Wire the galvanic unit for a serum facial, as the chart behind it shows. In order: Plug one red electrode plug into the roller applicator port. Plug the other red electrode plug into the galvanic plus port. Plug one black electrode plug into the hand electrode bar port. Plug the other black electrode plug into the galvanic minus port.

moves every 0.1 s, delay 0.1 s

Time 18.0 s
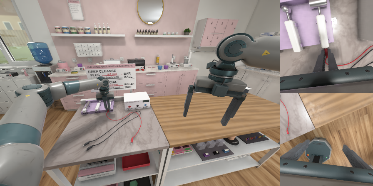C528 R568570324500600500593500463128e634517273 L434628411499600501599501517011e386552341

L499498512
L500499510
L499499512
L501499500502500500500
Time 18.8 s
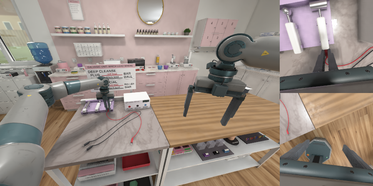C528 R568570324500600500593500463128e634517273 L434628412499600501599501517011e387552341

hold
L501498499502500500500
hold
hold
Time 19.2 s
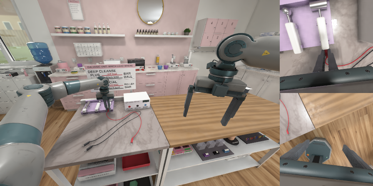C528 R568570324500600500593500463128e634517273 L434628412499600501599501517011e387552341

L501498498
hold
hold
hold
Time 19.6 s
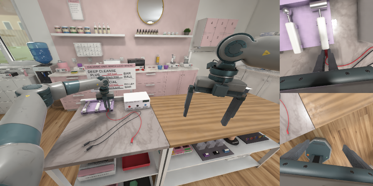C528 R568570324500600500593500463128e634517272 L434628412499600502599500517011e386552340

hold
L501498499
L501498499500500500521
hold
hold
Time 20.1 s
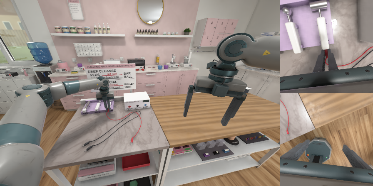C528 R568570324500600500593500463128e634517272 L435628412499600502599500517025e386552340

hold
L500494498
L501484495501499500500
L502474488501493500500
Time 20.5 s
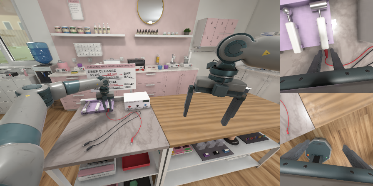C528 R568570324500600500593500463128e634517272 L435627412499600502599500517032e386552340

L504468478500482500500
L507470471500472500500
L510477468499466500500
L515485468499464500500
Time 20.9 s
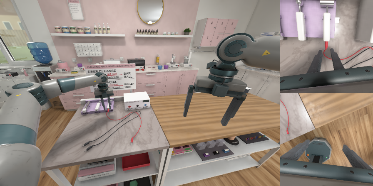C528 R568570324500600500593500463128e634517272 L436618405499600503592500538032e383549338

L520492468499463499500e498495498
L524497469499463499500e501495500
L526500469499463499500e503496502
L528501470499463500500e507497505
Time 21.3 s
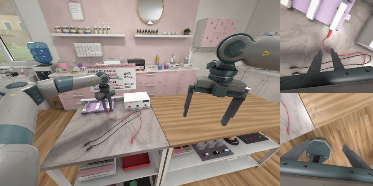C528 R568570324500600500593500463128e634517273 L443616394499600502568500574032e381547336

L529502470499462500500e508497506
L529503470500462499500
L528503470500462499500
L528502470500463499500
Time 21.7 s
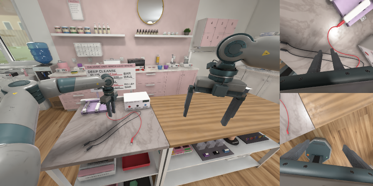C528 R568570324500600500593500463128e634517272 L452617385498600501529500596032e382546337

L528502470499463499500
L529502470499463499500
L529502471500463499500e514494509
L529502471500462499500
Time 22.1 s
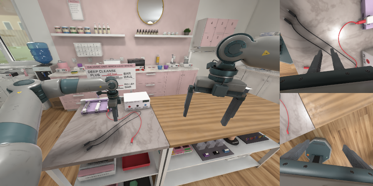C528 R568570324500600500593500463128e634517273 L462618375499600500485500599032e385546339

L529502471500462499500
L528503470500462500500
L528503470500463500500
L528502470500463500500e521494512
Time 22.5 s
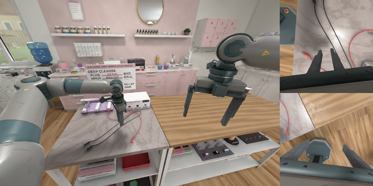C528 R568570324500600500593500463128e634517273 L471619365499600500444500583032e389544342

L528502471500463499500e521492511
L528502471500463499500
L529503470500463499500
L527502472500465499500
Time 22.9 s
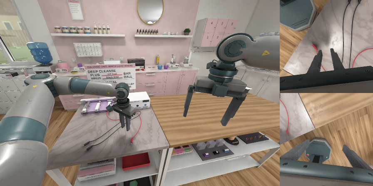C528 R568570324500600500593500463128e634517273 L481620355500600500414500551032e396541346

L523502476500470500500
L517501482500476500500
L512500487500484500500
L507500492500490499500
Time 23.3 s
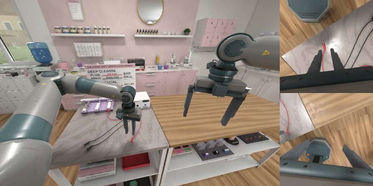C528 R568570324500600500593500463128e634517273 L488621348500600500402500519032e404540349

L504500495
hold
hold
hold
L500507499
